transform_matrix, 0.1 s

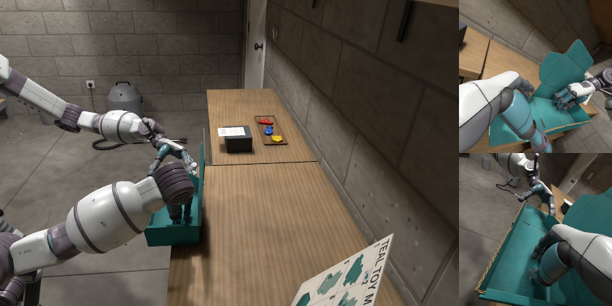R 754 -181 883, -3 -2 -100, 19 98 -3, 25, tips 21 35 153, 30 80 155, 6 81 154. L 715 37 909, -12 -92 -37, -99 13 0, 119, tips 21 14 152, 30 -132 153, 6 -130 155. Base. Camera 834 -928 1568, 8 85 -51, 100 -9 1
right matrix: -0.982 0.186 -0.032 0.754 0.187 0.982 -0.020 -0.181 0.028 -0.026 -0.999 0.883; gripper: 0.025; thumb: 0.021 0.035 0.153; index: 0.030 0.080 0.155; middle: 0.006 0.081 0.154
left matrix: -0.045 -0.992 -0.117 0.715 -0.370 0.126 -0.920 0.037 0.928 0.002 -0.373 0.909; gripper: 0.119; thumb: 0.021 0.014 0.152; index: 0.030 -0.132 0.153; middle: 0.006 -0.130 0.155
base: 0.000 0.000 0.000

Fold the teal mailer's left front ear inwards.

right matrix: -0.981 0.187 -0.041 0.754 0.189 0.981 -0.035 -0.181 0.034 -0.042 -0.999 0.871; gripper: 0.032; thumb: 0.022 0.035 0.153; index: 0.030 0.089 0.157; middle: 0.006 0.084 0.156
left matrix: -0.017 -0.999 -0.035 0.714 -0.366 0.039 -0.930 0.030 0.930 -0.003 -0.367 0.908; index: 0.030 -0.131 0.153
